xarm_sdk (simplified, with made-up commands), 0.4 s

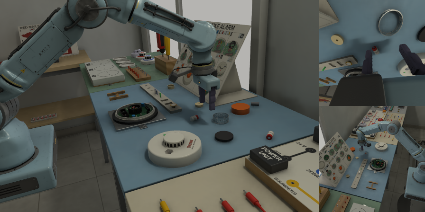R 675 -121 65, 0 0 -100, -5 -100 0, 57. Base. Camera 302 -836 384, 28 88 -38, 94 -33 -9
arm.set_servo_cartesian([675.0, -120.6, 64.7, -179.9, 0.1, -3.0])
arm.set_gripper_position(677)
base.move(0.0, 0.0, 0.0)

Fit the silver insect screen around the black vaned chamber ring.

arm.set_servo_cartesian([708.0, -144.5, 47.4, -180.1, 0.1, -0.9])
base.move(0.0, -0.1, 0.0)
